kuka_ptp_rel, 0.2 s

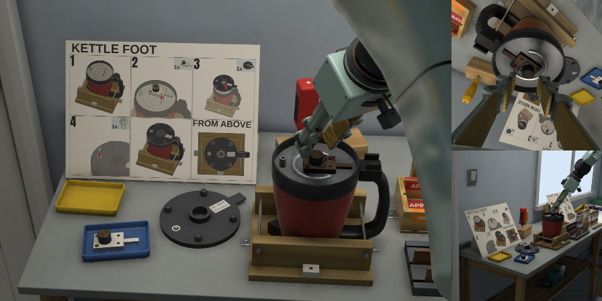R joints -11 37 107 51 12 -68, 899 229 257, 42 25 -87, -51 86 0, 45. Torso joints 165. Camera -153 308 1007, 80 7 -59, 7 -100 -1

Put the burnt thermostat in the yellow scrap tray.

PTP_REL {A1 -0.14, A2 0.87, A3 0.03, A4 1.08, A5 -0.72, A6 -1.32}
